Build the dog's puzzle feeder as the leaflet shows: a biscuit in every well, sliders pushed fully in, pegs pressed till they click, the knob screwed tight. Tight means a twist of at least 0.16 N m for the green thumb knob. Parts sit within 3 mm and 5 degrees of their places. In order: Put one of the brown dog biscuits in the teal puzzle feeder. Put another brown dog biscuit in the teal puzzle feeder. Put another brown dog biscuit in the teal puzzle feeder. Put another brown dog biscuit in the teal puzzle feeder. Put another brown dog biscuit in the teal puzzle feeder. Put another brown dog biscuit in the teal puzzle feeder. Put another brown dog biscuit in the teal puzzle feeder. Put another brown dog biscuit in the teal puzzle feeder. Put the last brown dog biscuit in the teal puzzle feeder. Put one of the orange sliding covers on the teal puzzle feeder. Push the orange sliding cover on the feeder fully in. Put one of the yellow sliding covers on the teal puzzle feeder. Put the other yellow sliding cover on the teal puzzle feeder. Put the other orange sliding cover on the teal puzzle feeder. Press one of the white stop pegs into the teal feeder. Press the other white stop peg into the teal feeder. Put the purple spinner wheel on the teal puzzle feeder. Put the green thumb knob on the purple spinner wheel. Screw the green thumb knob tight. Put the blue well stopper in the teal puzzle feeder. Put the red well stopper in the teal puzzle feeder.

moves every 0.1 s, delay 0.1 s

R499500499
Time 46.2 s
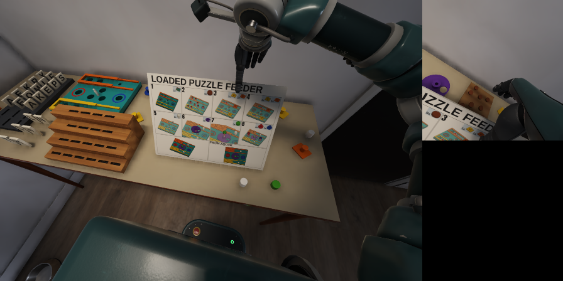C558 R523565345500600500523500597096t515488623i521606624m504606625r487607622l472604602e592535290 E514557

R499498499
R498493499e500494500
R498485499e500486500
R498479499e500481500
R499475499e500479500
R499475499e500478500
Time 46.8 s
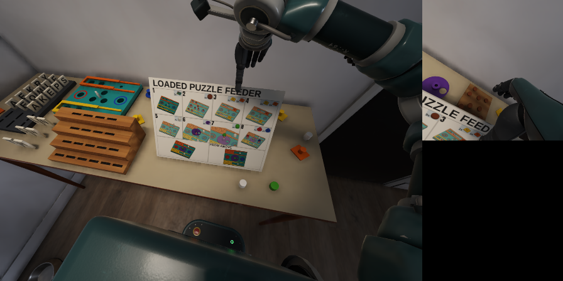C558 R523564345500600499523501597096t515488623i521606624m504606625r487607622l472604602e592533290 E514557

R499477499e500478500
R498478499e500478500
R498478500e500479500
R499479500e500480500
R499480499e501481500
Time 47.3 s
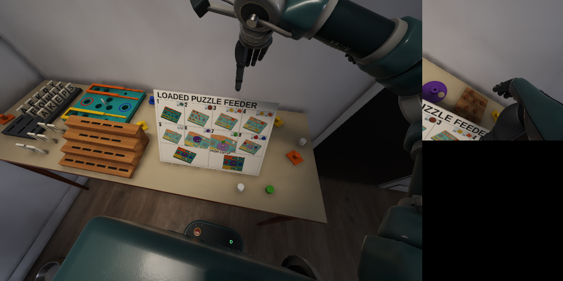C558 R523563345500600499523501597096t515488623i521606624m504606625r487607622l472604602e592534290 E514557

R499479499e501480500
R499478499e500478500
R498477499e500478500
R498478499e500479500
R498482499e501482500
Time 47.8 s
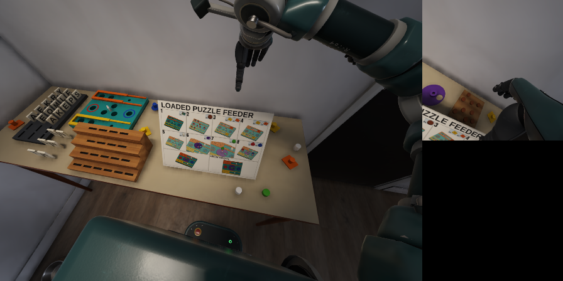C558 R523563345500600499523501597096t515488623i521606624m504606625r487607622l472604602e592534290 E514557

R499489499e501487500
hold
hold
hold
hold
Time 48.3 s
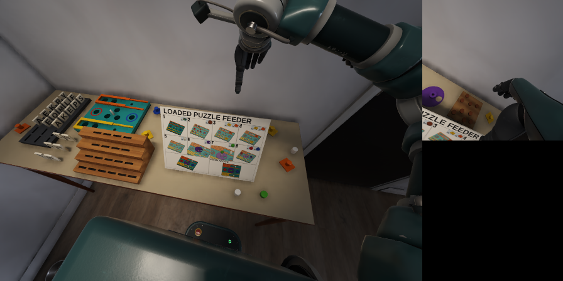C558 R523565345500600499523500597096t515488623i521606624m504606625r487607622l472604602e592535290 E514557

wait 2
Ri499500500m500491500r500498500
Ri497500500m500470494r500475500l501490505
Ri495500500m501448474r501445484l504460505
Ri495500500m502450454r502441458l507438483
Rm502471458r502463446l506449456
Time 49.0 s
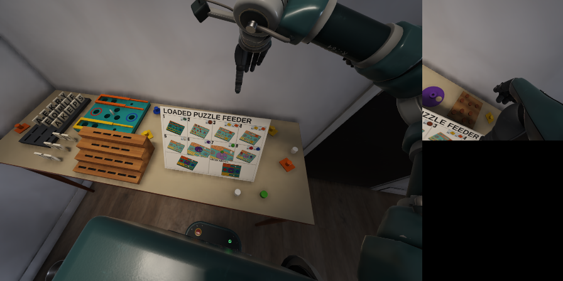C558 R523565345500600499523501597086t515488623i518605624m504573617r488577620l473589609e592535290 E514557

Rr501488463l503477457
Rl500498474
Rm500499498r500501497l500500494
Rm500500499r501500499l501500498
Rl501500498 B500502503
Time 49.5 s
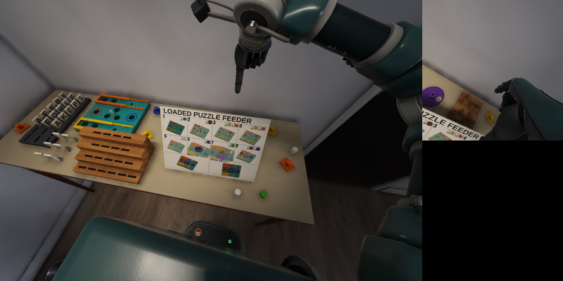C558 R523565345500600499523500597072t515488623i515605624m506544575r490540567l478539562e592535290 E514557

Rr500500499 B501507514
B503515529
B504523544
R495500501 B504529555
B504534564
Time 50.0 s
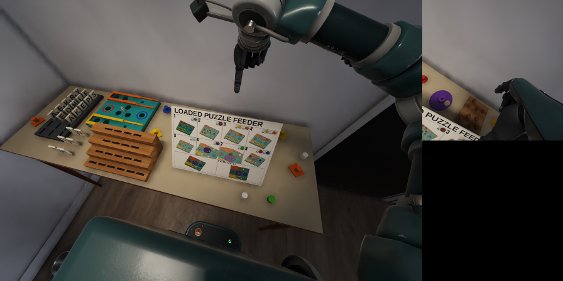C558 R522565346500600500523500597072t515488623i515605624m506544575r490540566l479539560e590535291 E514557

B504537569
B504538572
B504537571
B504534567
B504530559
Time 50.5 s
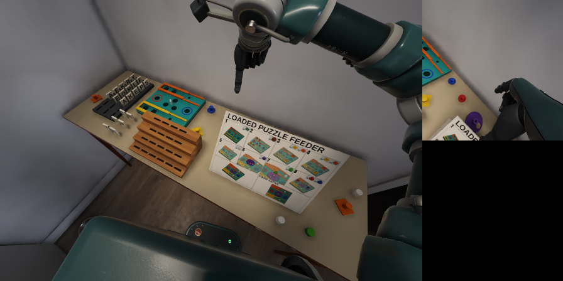C558 R523565345500600499523501597072t515488623i515605624m506544575r490540566l479539560e592535289 E514557

B503525549
B503519536
B502511521
B501504509
B504503510
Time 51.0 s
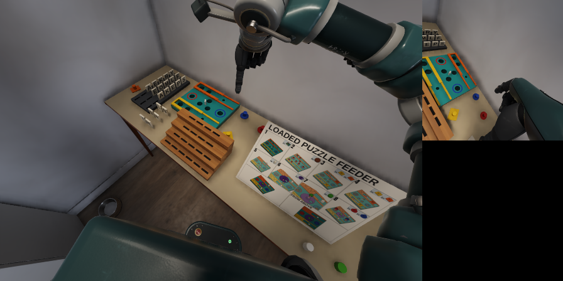C558 R523565345500600499523501597072t515488623i515605624m506544575r490540566l479539560e594535289 E514557

B509508522
B515514539
B520520553
B524524563
B526527568
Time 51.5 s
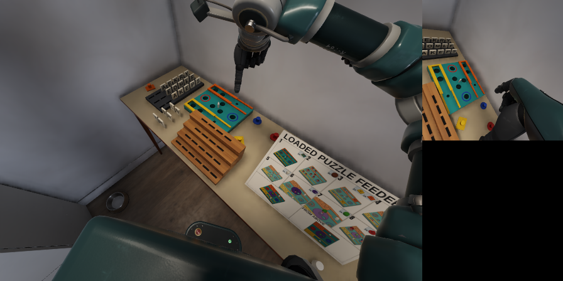C558 R522565346500600500523501597072t515488623i515605624m506544575r490540566l479539560e591535291 E514557

B527527571
B527527572
B525526569
B523523562
B519519552
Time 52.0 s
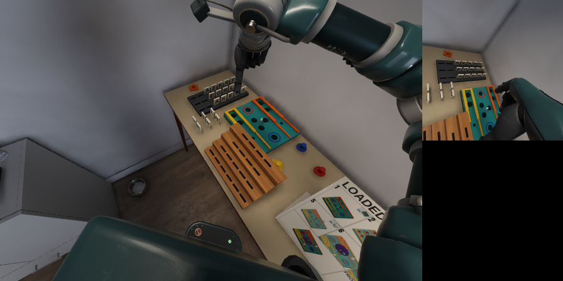C558 R523565345500600499523501597072t515488623i515605624m506544575r490540566l479539560e589535293 E514557

B515515540
B510510526
B504504511
hold
hold
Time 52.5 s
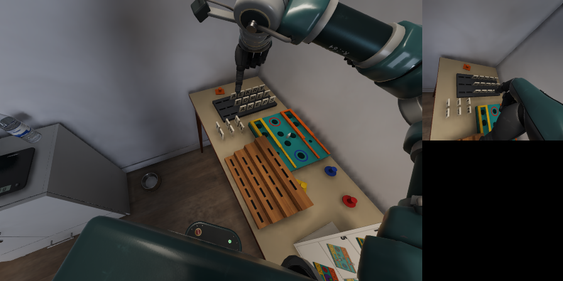C558 R523565344500600499523501597072t515488623i515605624m506544575r490540566l479539560e593535289 E514557

hold
hold
hold
hold
hold
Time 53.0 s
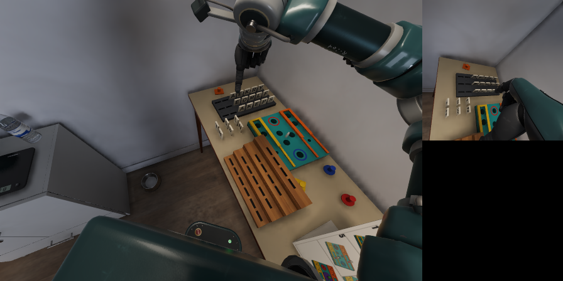C558 R523565345500600499523501597072t515488623i515605624m506544575r490540566l479539560e592535290 E514557

hold
hold
hold
E495500
E475498
E444496
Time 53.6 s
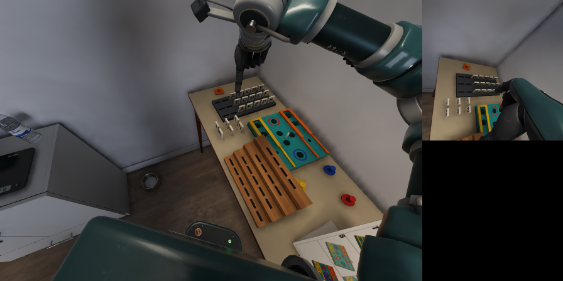C558 R523565345500600499523501597072t515488623i515605624m506544575r490540566l479539560e592535290 E514557

E411494
E385493
E373492
E376493
E396494
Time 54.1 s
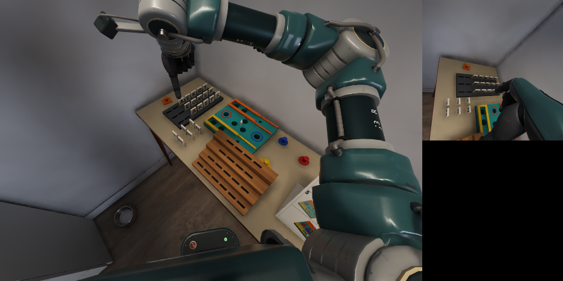C556 R470565342500600500477501597072t515488623i515605624m506544575r490540566l479539560e556536323 E488556

E429496
hold
hold
hold
hold
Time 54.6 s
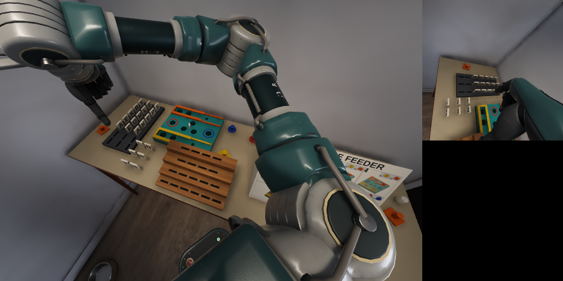C555 R431566321500600500443501582072t515488623i515605624m506544575r490540566l479539560e518536336 E466554

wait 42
R499500498
R499501496498500501500
R497503492495501503500e503502501
R496505489491502504500e503502501
R494506485488502505500e503503501
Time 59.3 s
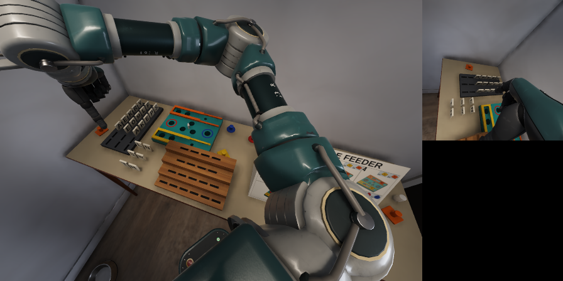C555 R429567318498600494443503582072t515488623i515605624m506544575r490540566l479539560e518536336 E466554

R492506481485503507500e506504502
R492506477481505508500e506505502
R492505474477506509500e507506502
R490503471473508509500e507506502
R490499468468510509500e508507502
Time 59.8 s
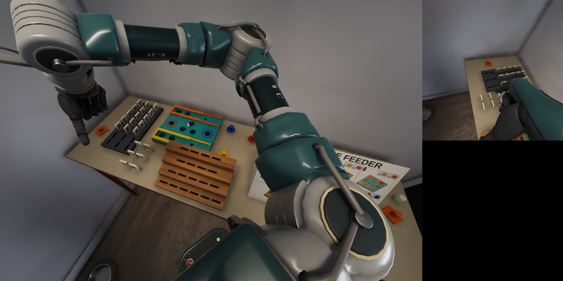C555 R425570308484593466448522582072t515488623i515605624m506544575r490540566l479539560e520538337 E466554

R490494466464512509500e511510503
R490489466460515508500e512510503
R490483469456517506500e511508502
R490477473452519504500e512510502
R490470479448521501500e512511502
